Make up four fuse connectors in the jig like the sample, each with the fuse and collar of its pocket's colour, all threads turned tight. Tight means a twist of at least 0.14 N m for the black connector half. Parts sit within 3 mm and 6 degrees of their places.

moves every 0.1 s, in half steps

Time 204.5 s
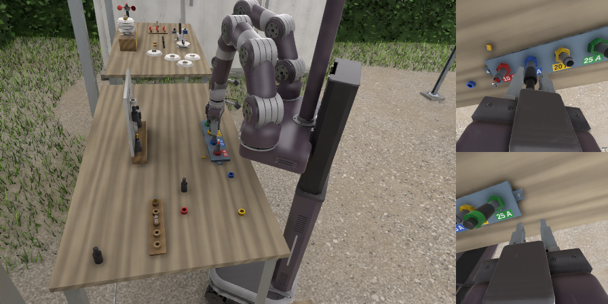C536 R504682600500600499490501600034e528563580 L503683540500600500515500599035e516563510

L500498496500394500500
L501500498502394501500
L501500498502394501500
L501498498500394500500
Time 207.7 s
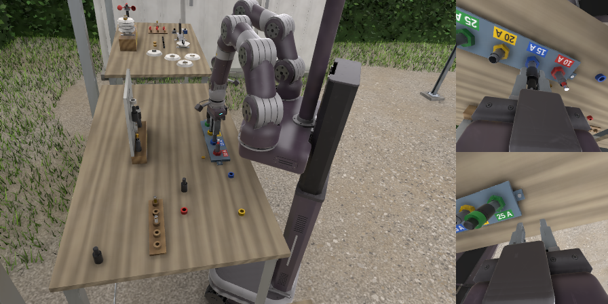C536 R504682600500600500490500600034e528563580 L503683539500600499529499404023e516564510

L504498500503606499500
L504498500501606498500
L505498499501606498500
L505498499501606498500
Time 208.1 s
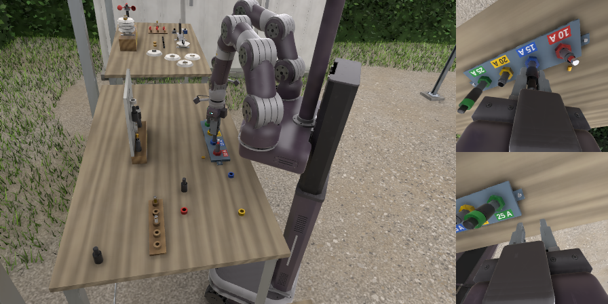C536 R504682600500600499490500600034e528563580 L503683540499600499453499412023e516564510

L505498499501600498500
L504498498501564498500
hold
L504498498
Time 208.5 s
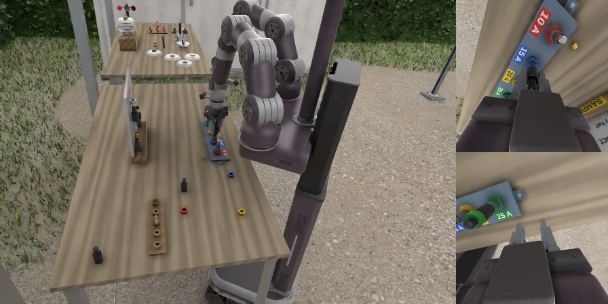C536 R504682600500600499490501600034e528563580 L503683540499600500417499444023e516564510

hold
L504498498499496497512
L504498498501478498500
L503500499501456498500
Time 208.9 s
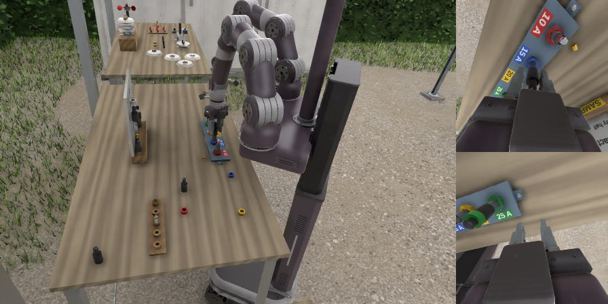C536 R504682600500600499490501600034e528563580 L503683540500600500421500439035e516564510

L501500498500430500500
L499498497500408500500
L501498498500398500500
L502498497501396498500
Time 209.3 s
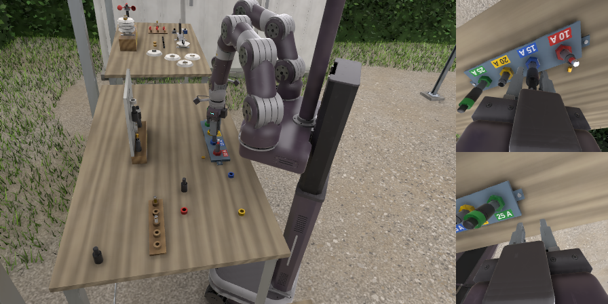C536 R504683600500600499490501600034e528563580 L503683540500600500472500404035e516564510

L502498497500396500500
L501498498500398500500
L501500498500398500500
L501500498500396500500
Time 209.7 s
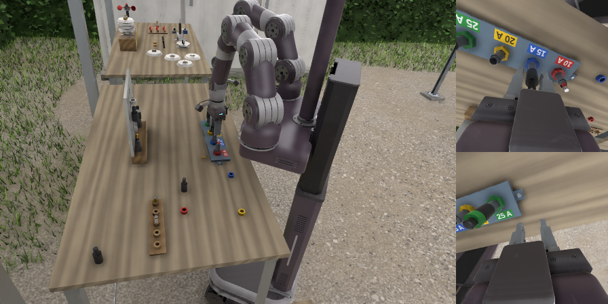C536 R504682600500600499490500600034e528563580 L503683540500600500547500412035e515564510

L501498498500396500500
L501498498500396500500
L502498497500396500500
L502498497502398501500
